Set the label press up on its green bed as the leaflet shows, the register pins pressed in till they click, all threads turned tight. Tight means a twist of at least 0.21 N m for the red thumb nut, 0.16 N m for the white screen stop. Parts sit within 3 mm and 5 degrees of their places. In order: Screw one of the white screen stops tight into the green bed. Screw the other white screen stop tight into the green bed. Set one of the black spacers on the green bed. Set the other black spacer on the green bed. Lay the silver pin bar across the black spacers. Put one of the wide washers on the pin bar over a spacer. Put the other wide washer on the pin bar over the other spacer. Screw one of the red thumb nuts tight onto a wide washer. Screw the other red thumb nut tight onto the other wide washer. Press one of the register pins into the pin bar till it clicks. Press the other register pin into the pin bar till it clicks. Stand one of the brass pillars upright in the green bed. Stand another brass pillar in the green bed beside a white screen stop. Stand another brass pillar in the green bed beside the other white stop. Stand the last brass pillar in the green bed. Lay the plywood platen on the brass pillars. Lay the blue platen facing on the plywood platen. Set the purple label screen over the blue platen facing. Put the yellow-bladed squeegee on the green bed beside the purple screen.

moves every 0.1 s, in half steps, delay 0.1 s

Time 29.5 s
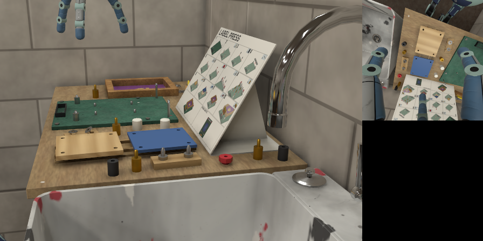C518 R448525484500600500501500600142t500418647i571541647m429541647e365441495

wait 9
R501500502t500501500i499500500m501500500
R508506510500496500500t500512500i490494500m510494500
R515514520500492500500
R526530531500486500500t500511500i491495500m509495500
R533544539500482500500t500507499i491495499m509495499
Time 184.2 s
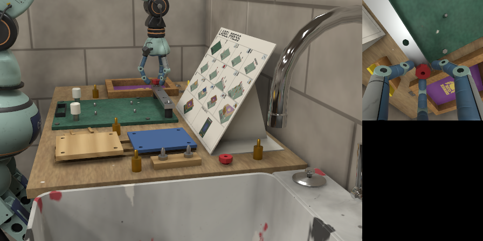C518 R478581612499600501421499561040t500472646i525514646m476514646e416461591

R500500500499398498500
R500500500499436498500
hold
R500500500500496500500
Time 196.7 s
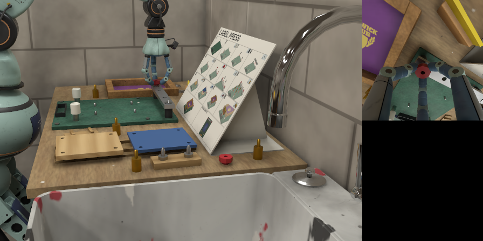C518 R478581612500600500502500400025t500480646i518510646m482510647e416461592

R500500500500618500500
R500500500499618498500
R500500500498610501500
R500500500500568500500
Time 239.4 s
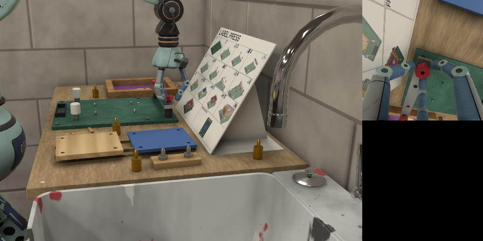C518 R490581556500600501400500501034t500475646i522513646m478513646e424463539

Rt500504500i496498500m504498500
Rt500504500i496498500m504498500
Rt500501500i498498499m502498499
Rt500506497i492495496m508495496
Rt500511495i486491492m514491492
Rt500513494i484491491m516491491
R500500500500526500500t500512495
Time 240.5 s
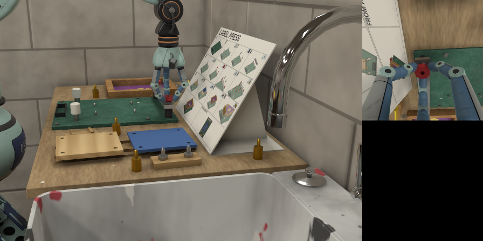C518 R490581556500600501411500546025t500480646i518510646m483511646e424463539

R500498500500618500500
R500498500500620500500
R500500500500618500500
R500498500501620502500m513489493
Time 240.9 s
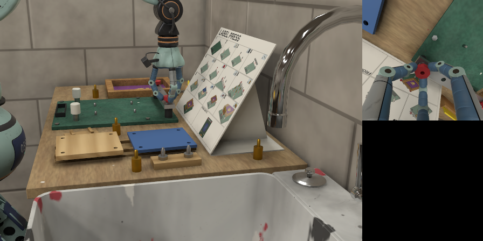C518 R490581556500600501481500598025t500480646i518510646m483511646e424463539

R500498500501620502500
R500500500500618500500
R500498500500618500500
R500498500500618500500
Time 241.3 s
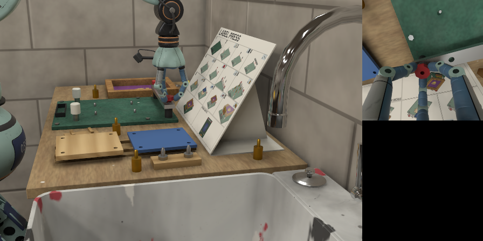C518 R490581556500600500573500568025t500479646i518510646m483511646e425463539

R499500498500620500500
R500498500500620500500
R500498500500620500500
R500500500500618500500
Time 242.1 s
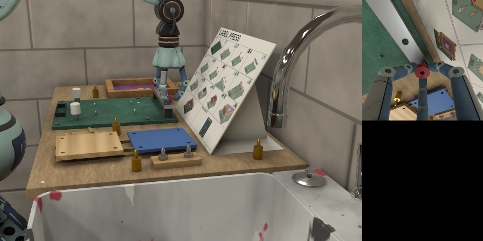C518 R490581556499600500549500413025t500480646i518510646m483511646e425463539

R500498500500618500500
R500500500502618499500
R500500500500620500500
R500498500500620500500
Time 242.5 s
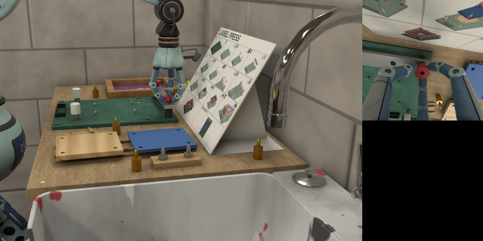C518 R490581556500600501463501407025t500480646i518510646m483511646e425463539

R501498502500618500500t500512494i485492493m513489492
R501500502500592500500
R500500500500544500500
R500498500
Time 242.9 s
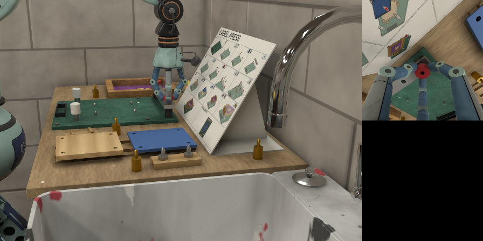C518 R490581556500600501410500457025t500480646i518511646m483511646e425463539

hold
hold
R501498502500502500500t500506498i493496497m507494497
Rt500499500i499500500m501500500
Rt500498500i502501500m498501500
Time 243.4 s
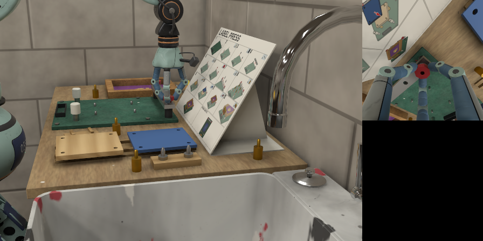C518 R490581556500600501409500459026t500479646i518511646m482511646e425463539

R500500500500490500500t500496500i503502500m496502500
R500500500500448500500t500496500i503502500
R500500500500406500500m497501500
R500500500499386498500t500498500i502501500m497501500
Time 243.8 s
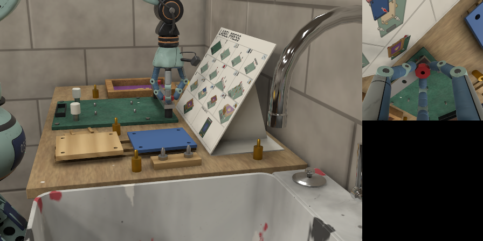C518 R490581556500600501417500444033t500476646i521513646m479512646e425463539

R500500500499380498500t500498500i502501500
R500500500500380500500m498501500
R499502498500382500500
R499502498500382500500i501500500
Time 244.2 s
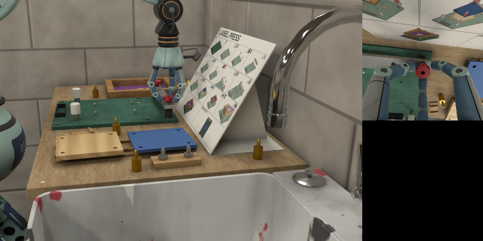C518 R490581556500600500491501400038t500473646i523514647m477513646e424463539

R500500500500382500500
R500500500500380500500
R500500500500380500500
R500500500500382500500
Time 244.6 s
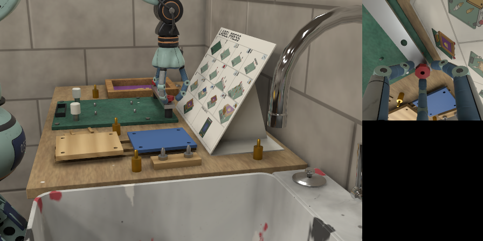C518 R490581556500600501579500439039t500473646i524514647m476514646e425463539

R500500500500382500500
R500500500500382500500
R500500500500382500500
R500500500500380500500
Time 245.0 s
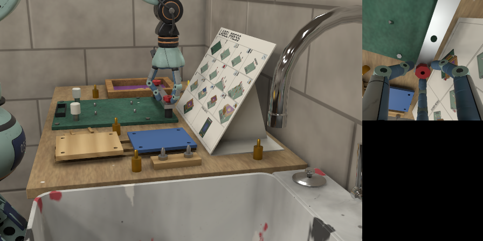C518 R490581556500600501597500524039t500473646i524514647m476514646e425463539

R500500500500382500500
R500500500500382500500
R500500500499380498500
R500500500499380498500
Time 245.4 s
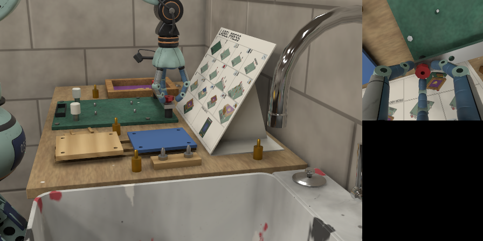C518 R490581556500600501552499585039t500473646i524514647m476514646e425463539

R501498502498382501500
R501500502498382501500
R500500500500380500500
R499500498500382500500
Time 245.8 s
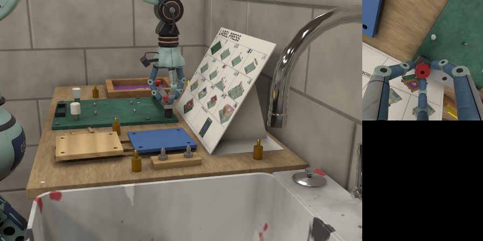C518 R490581556500600500455500590039t500473646i524514647m476514646e425463539

R499500498500380500500
R500500500500380500500
R500500500500390500500
R500500500500432500500
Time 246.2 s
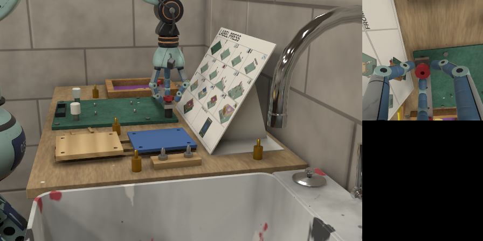C518 R490581556500600500402500521039t500473646i524514647m476514646e425463539

R500500500500476500500
hold
hold
Rt500504500i496498500m504498500
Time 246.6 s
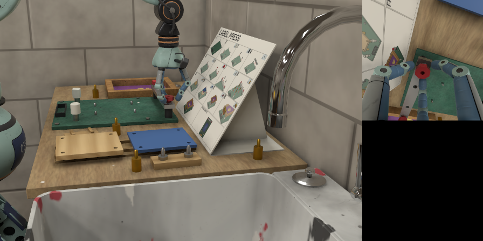C518 R490581556500600500400500500039t500473646i524514647m476514646e425463539

hold
Ri496497500m504498500
Rt500504500i496497500m504497500
Rt500504500i496497500m504497500
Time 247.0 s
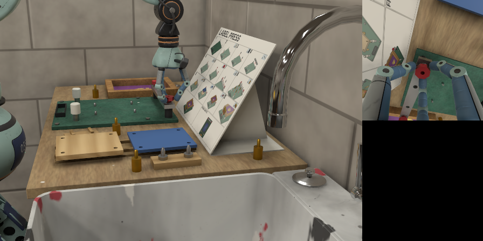C518 R490581556500600500400500501030t500477646i520511647m480512647e425463539

Rt500502500i495498500m504497500
Ri498499499m502499499
Rt500505498i492496496m508496496
Rt500511496i487493493m513492493
Rt500514494i483491491m517490491
R500500500500508500500t500513494
R500500500500550500500i484491492
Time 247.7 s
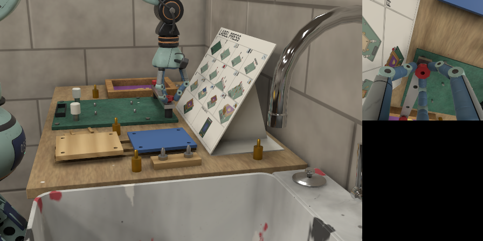C518 R490581556500600500400500501025t500479646i518510646m482510646e425463539

R500498500500594500500
R500498500500616500500m515490492
R500500500500618500500
R500500500500618500500
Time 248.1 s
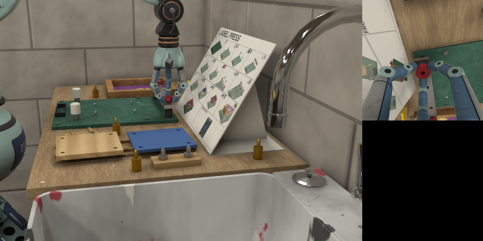C518 R490581556500600500424500565025t500479646i518509646m483511646e425463539

R500500500500620500500
R500500500500620500500
R500498500500620500500
R500498500500618500500
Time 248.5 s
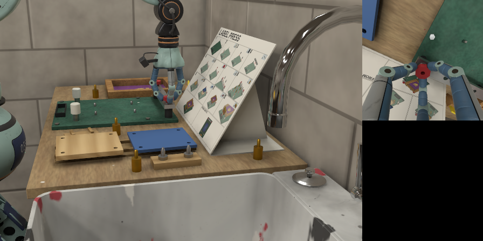C518 R490581556500600500493500600025t500479646i518509646m483511646e425463539

R501500502500620500500
R501500502500620500500
R500498500500618500500i483493492
R500500500500618500500
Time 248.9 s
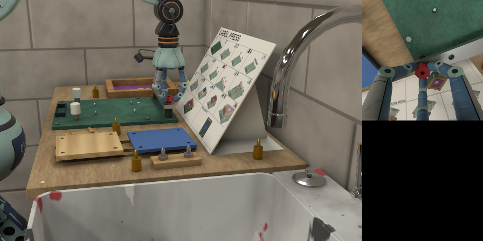C518 R490581556500600500581500559025t500479646i518509646m483511646e425463539

R500500500500620500500
R500498500500620500500
R500500500500620500500
R500500500500620500500
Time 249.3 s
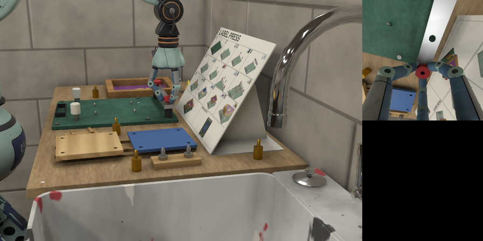C518 R490581556500600500599500485025t500479646i518509646m482510646e425463539

R500498500500620500500
R500500500500618500500
R500500500500618500500
R500498500499620498500m514489492
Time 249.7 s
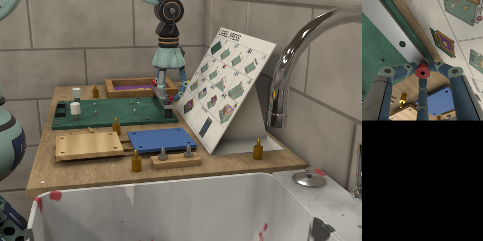C518 R490581556499600500539501408025t500479646i518509646m482510646e425464539

R500500500499618498500
R500500500500616500500
R500498500500620500500
R500500500500620500500
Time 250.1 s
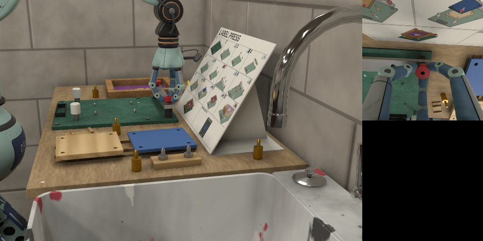C518 R490581556500600500453500412025t500479646i518510646m482510646e425464539

R500500500500612500500
R500498500500568500500
hold
R500500500500504500500
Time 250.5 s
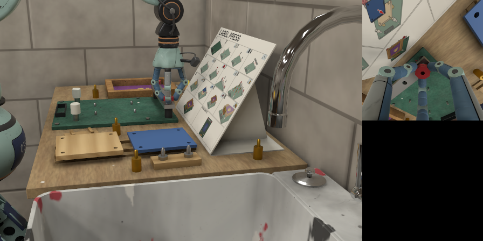C518 R490581556500600500409500458025t500479646i517510646m482510646e425464539

hold
hold
R500498500500502500500t500509496i488494494m511492494
Rt500503499i496498498m504497498
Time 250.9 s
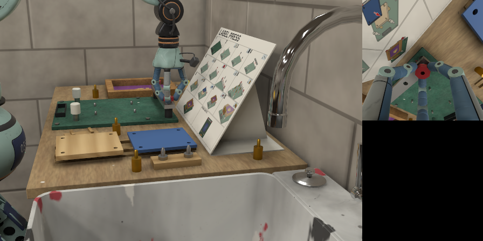C518 R490581556500600500409500459025t500479646i517510646m482510646e425464539

Rt500499500i501501500m499500500
R500500500500490500500t500497500i503502500m497501500
R500500500500448500500t500495500i504502500m496502500
R500500500500404500500t500494500i506503500m495503500
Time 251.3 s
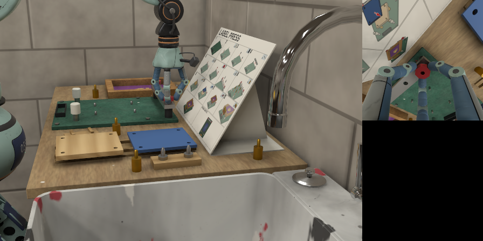C518 R490581556500600500412500452030t500477646i520511646m480511647e425464539

R498500501500386500500t500496500i504503500m496503500
R498500501500380500500m498502500
R500500500500380500500i501501500
R502500499500382500500
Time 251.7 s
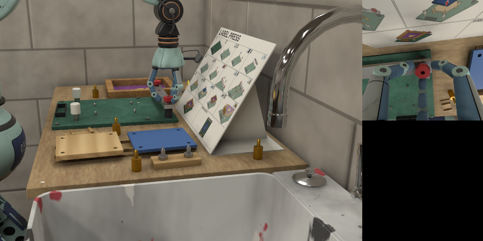C518 R489581556500600500469500405040t500472646i524514646m476514647e425463539

R500500500500382500500
R500500500500382500500
R500500500500382500500
R500500500500380500500
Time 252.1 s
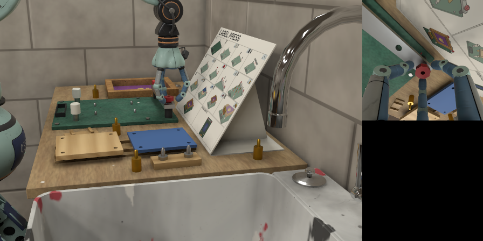C518 R490581556500600500563500422040t500472646i524514646m476514647e425463539

R500500500500380500500
R500500500500380500500
R500500500500382500500
R500500500500380500500
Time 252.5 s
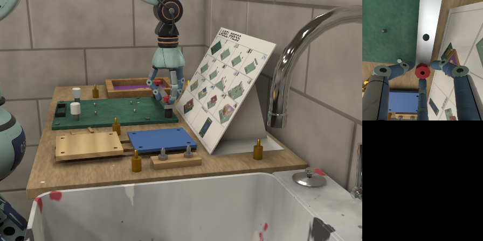C518 R490581556500600500600499502040t500472646i524514646m476514647e424463539

R500500500498382501500
R500500500498382501500
R500500500500382500500
R500500500500380500500
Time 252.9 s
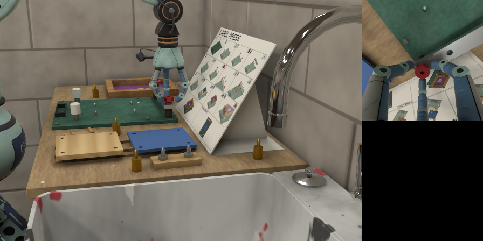C518 R490581556500600500561500579040t500472646i524514646m476514647e425463539

R500500500500382500500
R500500500500380500500
R500500500500382500500
R500500500500382500500
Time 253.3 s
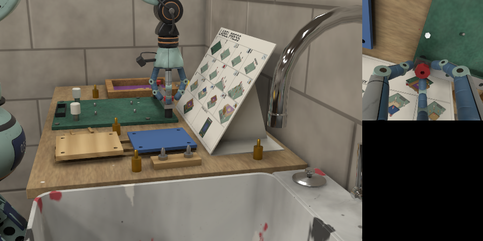C518 R490581556500600501487499599040t500472646i524514646m476514647e425463539

R500500500500382500500
R500500500500382500500
R500500500499382498500
R500500500499390498500
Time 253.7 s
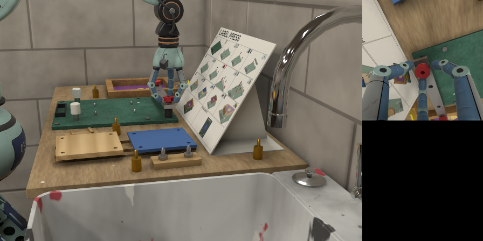C518 R490581556500600501414499551040t500472646i524514646m476514647e425464539

R500500500500432500500
R500500500500476500500
hold
hold
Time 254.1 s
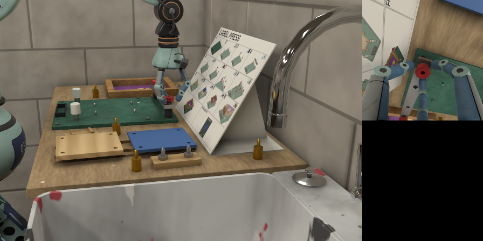C518 R490581556500600501400500501040t500472646i524514646m476514647e425463539

Rt500504500i496498500m504498500
hold
Rt500504500i496498500m504498500
Rt500504500i496497500m504497500
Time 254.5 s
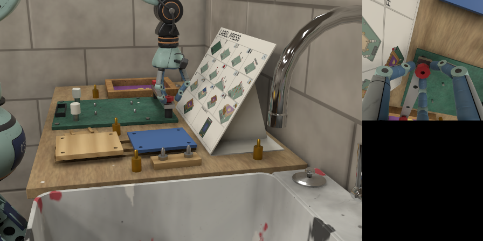C518 R490581556500600501400500501033t500476646i521512647m479512647e425463539

Rt500504500i496497500m504497500
Rt500504500i496497500m504497500
Rt500502501i500500499m500500499
Rt500506498i491495496m509495496
Rt500512494i483490490m518490490
Rt500518491i476486486m524486486
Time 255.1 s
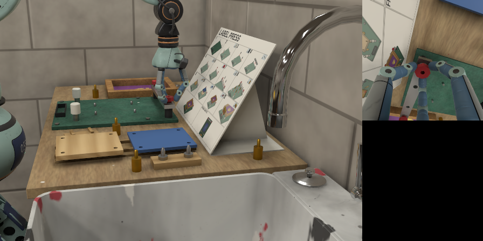C518 R490581556500600501400500501026t500480646i518511646m482511646e425463539

R500500500500526500500t500517491
R500500500500572500500i478487487m522487487
R500500500500604500500
R500500500500614500500m521486487
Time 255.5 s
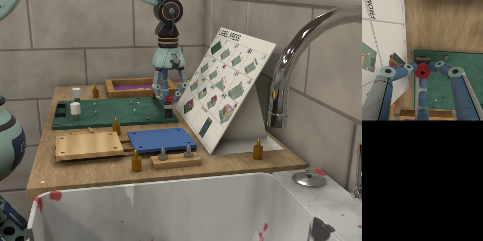C518 R490581556500600501411500545024t500480646i517510646m483511646e425463539

R500500500500616500500
R500500500500616500500
R500500500501618502500
R500500500501618502500
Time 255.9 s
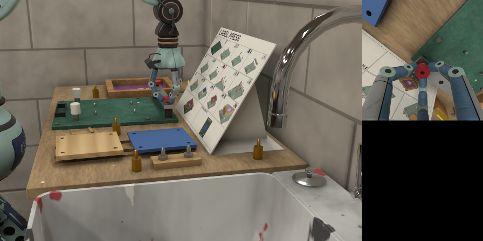C518 R490582556500600500478500597024t500480646i517510646m483510646e425463539

R500500500500618500500
R500498500500616500500
R500498500500616500500
R500500500500614500500
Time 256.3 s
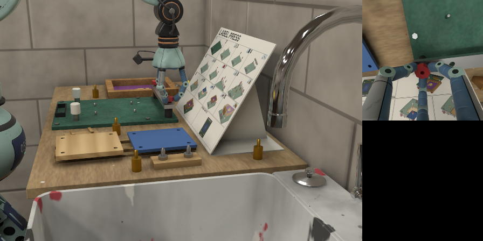C518 R490582556500600500553500585024t500480646i517510646m483510646e425464539

R500500500500614500500
R500500500500616500500
R500500500500616500500
R500500500502614499500
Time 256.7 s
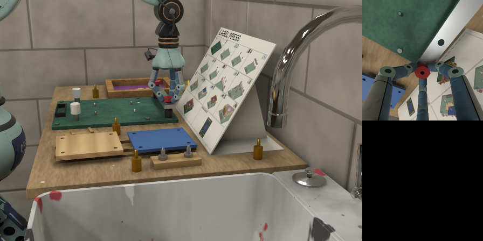C518 R490582556500600500600500504024t500480646i518510646m483511646e425464540

R500500500502616499500
R498500501500618500500m519484487
R501500502500618500500i477490488
R501500504500616500500i475492487m516482488
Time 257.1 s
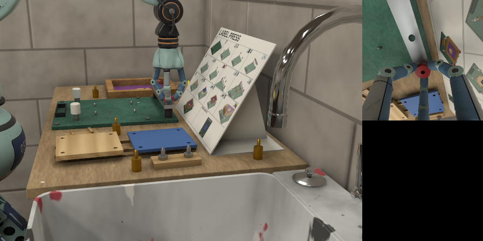C518 R489582556500600500567500426025t500480646i521506646m486513646e425464539

R503500503500618500500i474495487m515481488
R505500502500620500500i472497487m514481489
R500498500500618500500i474502489m513476488
R497498499500616500500i474507490m511472488
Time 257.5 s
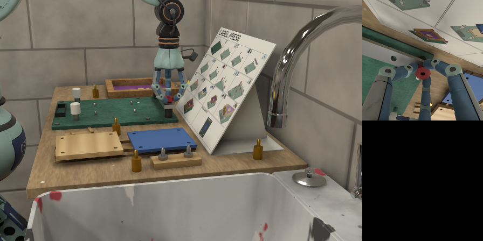C518 R490582556499600500486500401023t500481645i519498644m490518645e425464540

R499498498499618498500i474510491m508469488
R499498498500620500500t501517492i474513491m507467488
R494496500500592500500t501516492i478517493m506466488
R490496501500546500500t500515493i481505492m511474489
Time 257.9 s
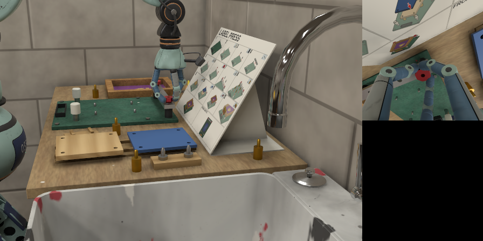C518 R491582556500600501423500436021t500483644i513492641m496523643e425464539

hold
hold
hold
R492494501t500514494i487505495m507478493
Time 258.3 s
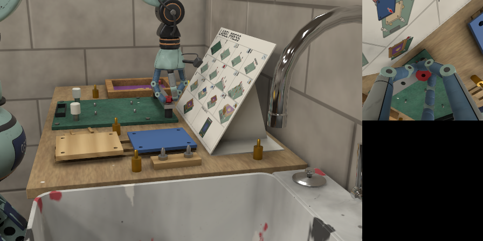C518 R491582556500600501416501446021t500482645i512489640m500523642e425464539

R492492501t500504498i497510500m497484498
Rt500492501i510517505m484492503
R492488501t500488501i516521506m477497504
R494472500t500488501i517525506m474497504
R500458494t500492501i514518503m478499503
